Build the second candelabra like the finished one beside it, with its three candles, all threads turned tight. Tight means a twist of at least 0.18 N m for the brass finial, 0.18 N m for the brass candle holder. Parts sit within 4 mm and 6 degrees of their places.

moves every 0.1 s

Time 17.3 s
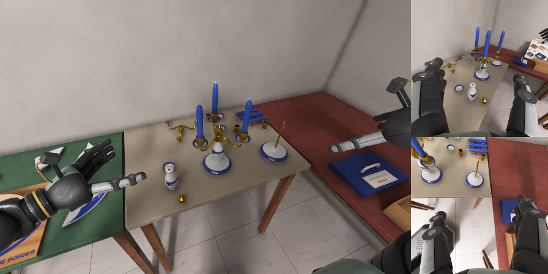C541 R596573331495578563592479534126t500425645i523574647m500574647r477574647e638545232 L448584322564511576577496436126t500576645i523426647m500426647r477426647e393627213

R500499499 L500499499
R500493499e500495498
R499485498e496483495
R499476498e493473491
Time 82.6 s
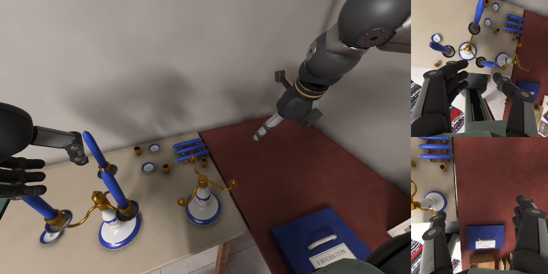C541 R553577346499594535591487539126t500425645i523574647m500574647r477574647e619512291 L440555291500593537589483543045t500534645i523471647m500471647r477471647e380496220

L459521475496476494500t500498500i500500499m500501500r500499500e479522473
L460522476495478494500t500499500i500498500m500498500r500498500e482522472
L461525476494477493500i500496501m500496501r500496501e481527476
L463528478494477493500e482528481
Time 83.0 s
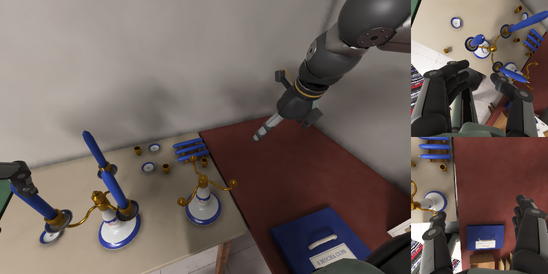C541 R553577346499594535591486539126t500425645i523574647m500574647r477574647e619512291 L422565281498595530566479572041t500530645i523472646m500472646r477472646e371507208

L465532480493477493500e487524480
L468534483493477494500e491519481
L471537483492476494500e493518484
L475541485492476494500e492520490
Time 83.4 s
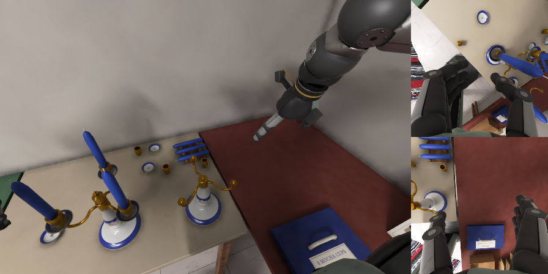C541 R553577346499594535591486539126t500425645i523574647m500574647r477574647e619512291 L408581273500598519534482592042t500530645i523471647m500471647r477471646e366518199

L478544487493476495500e493520496
L482545490493476497500
L486547491494476498500
L489549493494475498500
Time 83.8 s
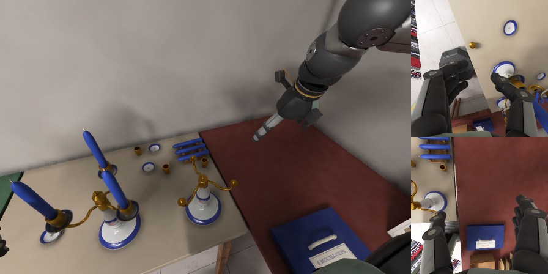C541 R553577346499594535591486539126t500425645i523574647m500574647r477574647e619512291 L399602268502600509497491600042t500530645i523471647m500471647r477471646e362528199

L492549494495476499500e492524512
L494550495496476500500e493520512
L495550496497477501500e496514515
L497544498497480501500e496513517
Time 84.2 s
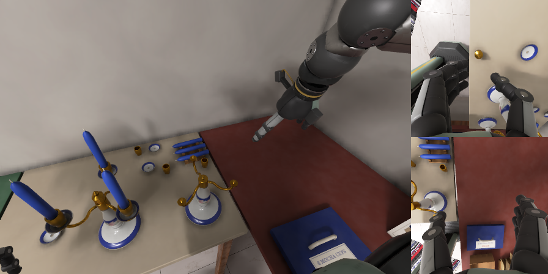C541 R553577346499594535591486539126t500425645i523574647m500574647r477574647e619512290 L396623267502600502462498593042t500531645i523471647m500471647r477471646e359536204

L499536498498484501500e496516514
L500525499499488501500e497512510
L501516499500492501500
L501510499500495500500
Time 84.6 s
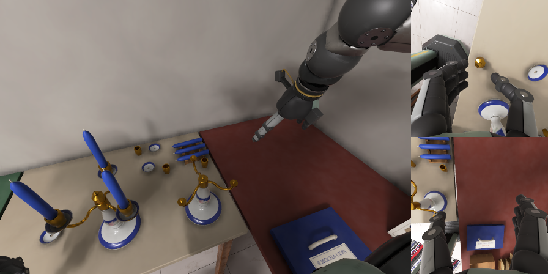C541 R553577346499594535591486539126t500425645i523574647m500574647r477574647e619512290 L396636266500600500445500584042t500531645i523471647m500471647r477471646e358541209

L500507499500497500500
L500504499500498500500e500505503
hold
hold
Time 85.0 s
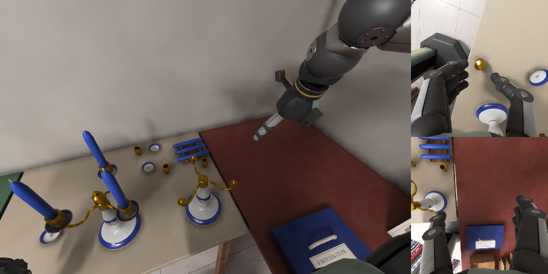C541 R553577346499594535591486539126t500425645i523574647m500574647r477574647e619512290 L396638266500600499442501582042t500531645i523471647m500471647r477471646e357542210

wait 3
L501499500
hold
hold
L501501499
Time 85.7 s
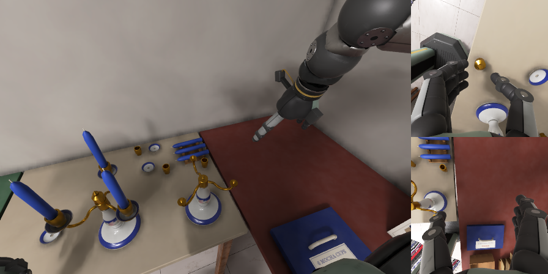C541 R553577346499594535591486539126t500425645i523574647m500574647r477574647e619512290 L396638267500600500443501582042t500531645i523471647m500471647r477471646e357542210

L501508500
L500516502
L500518502501500501500e499510508
L500517501e498513504
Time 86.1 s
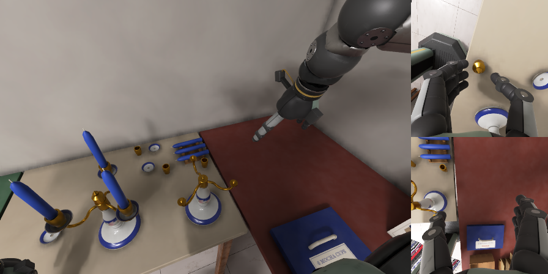C541 R553577346499594535591486539126t500425645i523574647m500574647r477574647e619512290 L396644267500600500443500582042t500531645i523471647m500471647r477471646e357544212

L500513499e499513502
L500509499
L500506499
L500504499
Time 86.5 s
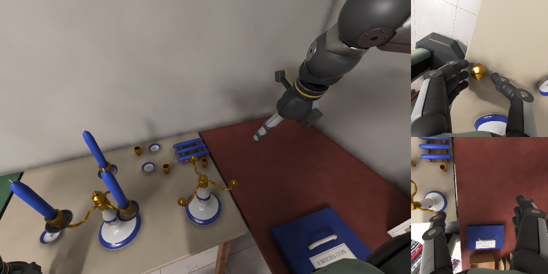C541 R553577346499594535591486539126t500425645i523574647m500574647r477574647e619512290 L396648268500600500443499582042t500531645i523471647m500471647r477471646e357548213

hold
hold
Lt500499500i500502500m500502500r500501500
Lt500495500i500505500m500505500r500505500
Lt500492500i500508500m500509500r500508500
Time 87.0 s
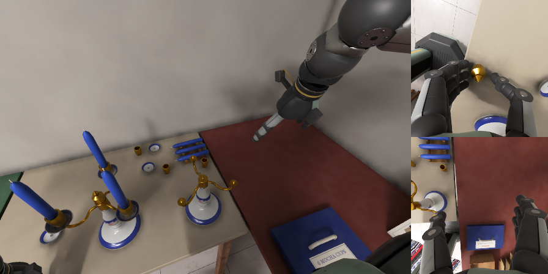C541 R553577346499594535591486539126t500425645i523574647m500574647r477574647e619512290 L396649267500600501443499582037t500529645i523474647m500474647r477473646e357548213

Lt500489500i500511500m500511500r500511500
Lt500489500i500512500m500512500r500512500
Lt500489500i500511500m500501500r500511500
Lt500499499i500499499m500501499r500499499
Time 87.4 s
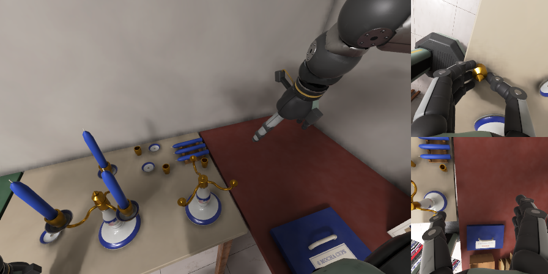C541 R553577346499594535591486539126t500425645i523574647m500574647r477574647e619512290 L396649267500600501443499582021t500519645i523485647m500480647r477486647e357548213

Lt500497498i500498499m500503498r500498499
Lt500494496i500501498m500507497r500498499
Lt500496498i500501499m500505498
Lt500495499i500503500m500507499r500502500
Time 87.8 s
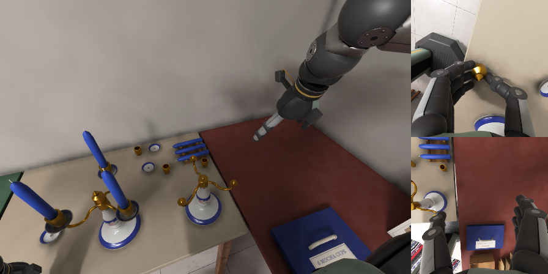C541 R553577346499594535591486539126t500425645i523574647m500574647r477574647e619512290 L396649267500600501443499582019t500518644i523483646m500481646r477484646e357548213

Lt500495499i500504500r500503500
Lt500493498i500505499m500508498r500503499
hold
Lt500491497m500508497r500502499
L501498499m500508498
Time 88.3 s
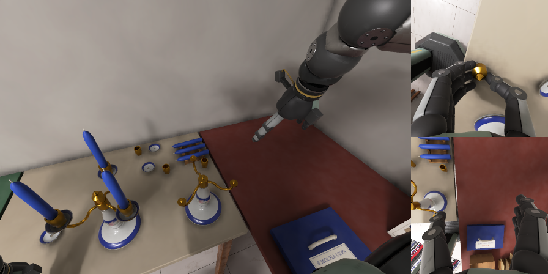C541 R553577346499594535591486539126t500425645i523574647m500574647r477574647e619512290 L396649267500600501443499582018t500518644i523485646m500482647r477487645e357548213

L501487500
L501474500
L502460500500499500500
L503450500499498500500i500505498m500509497r500501500
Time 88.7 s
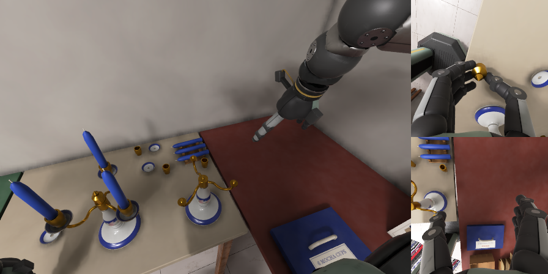C541 R553577346499594535591486539126t500425645i523574647m500574647r477574647e619512290 L397639268500600501442499582018t500518644i523484646m500482647r477487645e357546210

L506447502499496500500t500490497i500506498m500510497r500502500e503479501
L510447503500494500500t500488495i500507497m500511496r500503499e505469502
L514448505500492500500e508461506
L519449506500489500500i500508497m500512496e511458509
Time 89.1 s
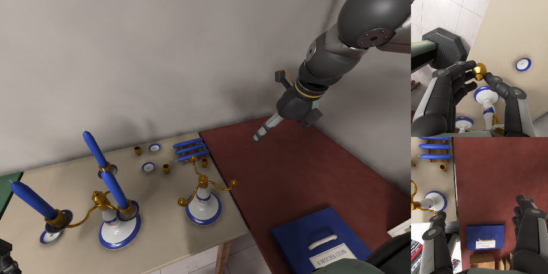C541 R553577346499594535591486539126t500425645i523574647m500574647r477574647e619512290 L400616269500600501435499576017t500517644i523485646m500482647r477490644e359534210

L525452507499485500500t500488496r500501500e515453513
L531456509499481500500e518453516
L536463511500478500500e520460521
L540470512500476499500e520466524
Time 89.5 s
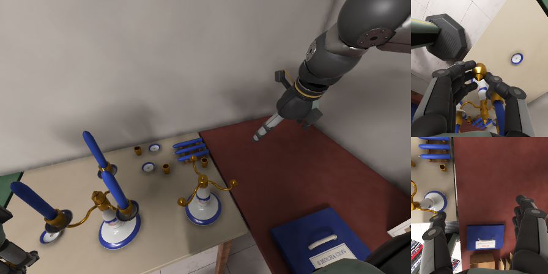C541 R553577346499594535591486539126t500425645i523574647m500574647r477574647e619512290 L413597273499600500417499556017t500517644i523485646m500482647r477491644e367515217

L544477512500474499500e522468529
L547482513500473499500e525471533
L549488513500472499500e526476536
L550492514500472499500e528480537
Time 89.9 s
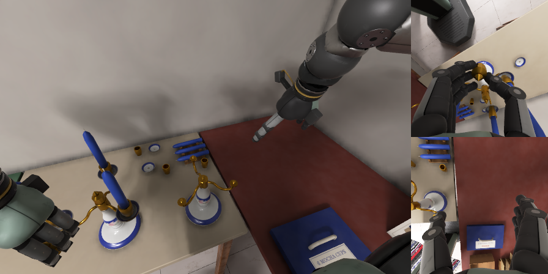C541 R553577346499594535591486539126t500425645i523574647m500574647r477574647e619512290 L433590279499600500402499519017t500517644i523485646m500482647r477491644e377502231

L549495513500473499500e529484537
L549497512500473499500e529491541
L550499514501473499500e530496543
L550501515501474499500e534497541
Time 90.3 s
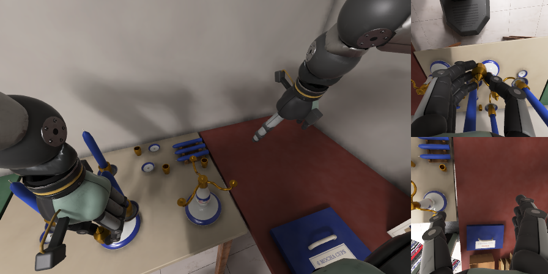C541 R553577346499594535591486539126t500425645i523574647m500574647r477574647e619512290 L454588285499600500402499479017t500517644i523485646m500482647r477491644e391496248

L548504518500474499500e538498539
L544506523500474499500e538501537
L538508529501473499500
L532509534501472499500
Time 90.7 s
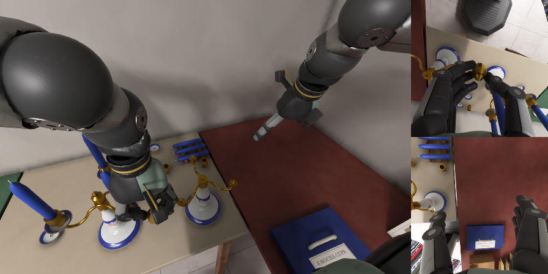C541 R553577346499594535591486539126t500425645i523574647m500574647r477574647e618512290 L474591295500600499418499442017t500517644i523485646m500482647r477491644e408496265

L526509538500472500500
L523509541501472500500
L521509542501472500500e531513523
L518508542501473500500e531513520
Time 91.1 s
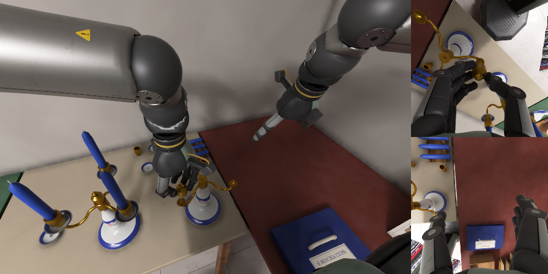C541 R553577346499594535591486539126t500425645i523574647m500574647r477574647e618512290 L485595313500600499449499414017t500517644i523485646m500482647r477491644e422502276

L515507537501476500500e527513517
L510506528501482500500e520512513
L506504520501487500500e515510509
L503502512501491499500e510507506
